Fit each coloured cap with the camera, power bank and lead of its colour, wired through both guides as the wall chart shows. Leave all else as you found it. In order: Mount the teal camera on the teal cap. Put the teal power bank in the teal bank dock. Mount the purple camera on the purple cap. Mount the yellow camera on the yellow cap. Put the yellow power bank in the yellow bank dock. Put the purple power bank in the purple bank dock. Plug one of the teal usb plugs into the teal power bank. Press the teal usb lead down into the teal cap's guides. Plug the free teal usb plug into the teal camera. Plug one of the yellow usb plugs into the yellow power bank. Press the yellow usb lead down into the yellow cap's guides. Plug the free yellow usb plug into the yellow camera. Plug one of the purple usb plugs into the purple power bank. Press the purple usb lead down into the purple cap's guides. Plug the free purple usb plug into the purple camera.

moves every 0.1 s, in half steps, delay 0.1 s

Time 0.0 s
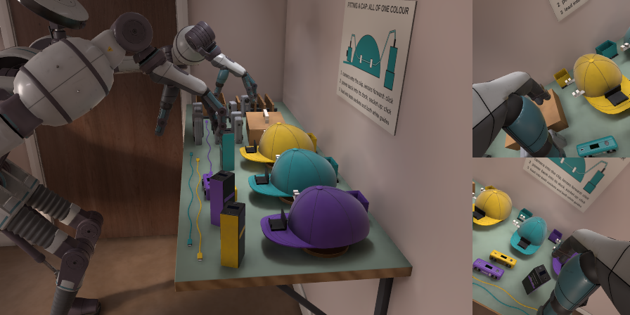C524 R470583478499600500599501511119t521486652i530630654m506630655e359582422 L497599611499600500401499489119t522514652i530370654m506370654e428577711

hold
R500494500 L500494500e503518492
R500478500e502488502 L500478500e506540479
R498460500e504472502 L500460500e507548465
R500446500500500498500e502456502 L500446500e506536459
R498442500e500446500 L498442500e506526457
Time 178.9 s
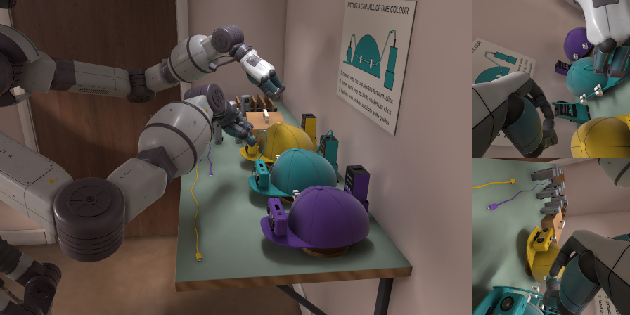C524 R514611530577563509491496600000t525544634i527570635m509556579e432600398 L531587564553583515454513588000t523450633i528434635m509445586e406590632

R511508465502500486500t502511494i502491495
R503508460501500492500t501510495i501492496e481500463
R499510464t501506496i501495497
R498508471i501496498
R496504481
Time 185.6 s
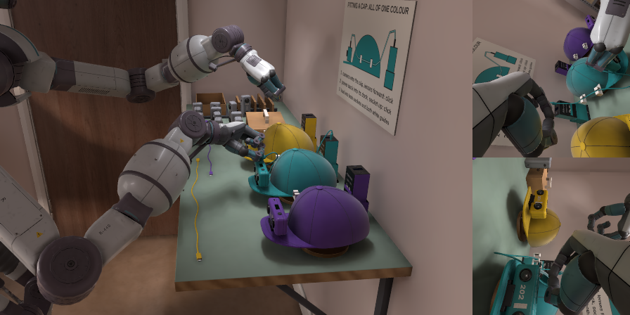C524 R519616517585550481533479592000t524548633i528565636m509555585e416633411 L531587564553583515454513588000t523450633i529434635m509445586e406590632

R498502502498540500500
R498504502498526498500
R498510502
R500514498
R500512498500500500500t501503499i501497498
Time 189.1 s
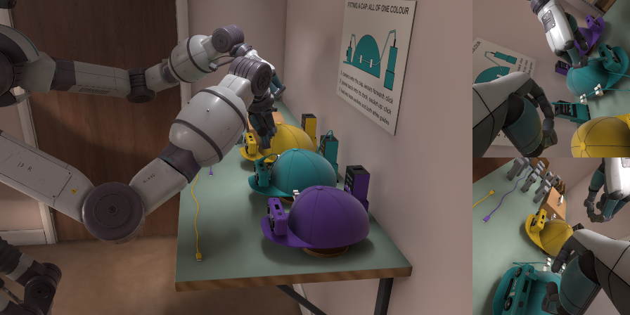C524 R522608514522597495513502599009t524537633i526580635m508554593e438608426 L531587564553583515454513588000t523450633i529434635m509445586e406590632

R515498496501484534500
R514498498501482534500
R514498498501482534500e527442542 Li500502499
R512498498502484531500e526436530
R511498495501486526500e523434521 Li500502500
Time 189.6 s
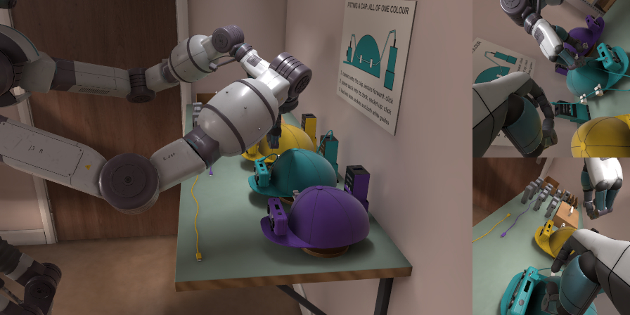C524 R525608513493600498498502600009t524537633i526580635m508554593e445594436 L531587564553583515454513588000t523450633i529434635m509445586e406590632

R506498497501490520500e518446517
R506498499500494514500
R504500499501496508500e509474507
R502502500499498504500
Li500501499
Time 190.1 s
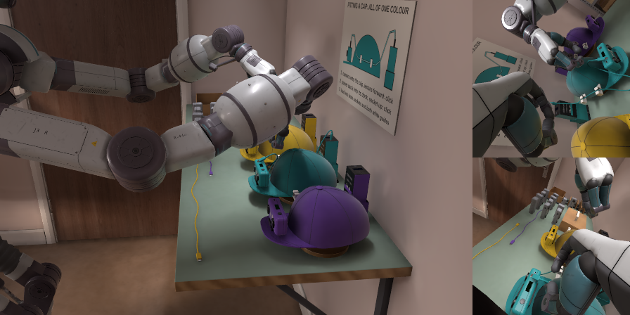C524 R525608512481598498492501600009t524537633i526580635m508554593e448585439 L531587564553583515454513588000t523450633i529434636m509445586e406590632

R500498500
hold
R498502500500502498500t500501500i500499500
R492510501503508494500t500503499i500498499
R481516504507516491500t500501500i500499500
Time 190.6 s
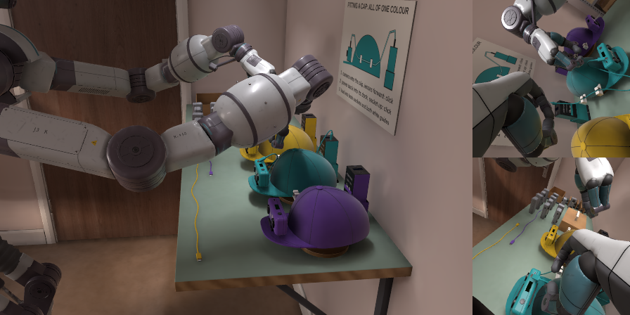C524 R525608513483599499494500600008t524538633i526579635m508554593e447587437 L531587564553583515454513588000t523450633i529434635m509445586e406590632

R475520505508522487500t500502499i500498499
R473520504510522485500t501504499i501496499m501500497
R475518507510522487500t501507497i501493497m501499496
R477520507510520489500t500499501i500501501m500500501
R483520506507514491500
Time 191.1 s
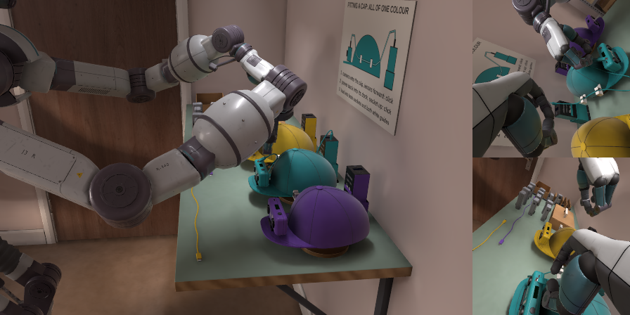C524 R519613515495600507512493599000t525543631i527574633m509553590e440603424 L531587564553583515454513588000t523450633i529434635m509445586e406590632

R487520504505510493500
R494518501
R498518502
R500518502t500499500
R500516502 Lt501499499
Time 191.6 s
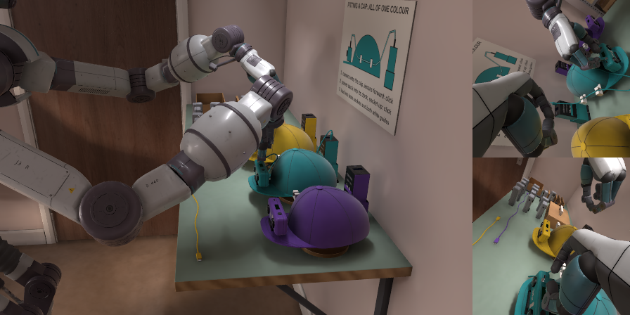C524 R518617515499600510516491598007t524539633i526578635m508554593e437608422 L531587564553583515454513588000t523450633i529434635m509445586e406590632

R500512500
R500508500
hold
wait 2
R502502502
R502504502t500502500i500498500
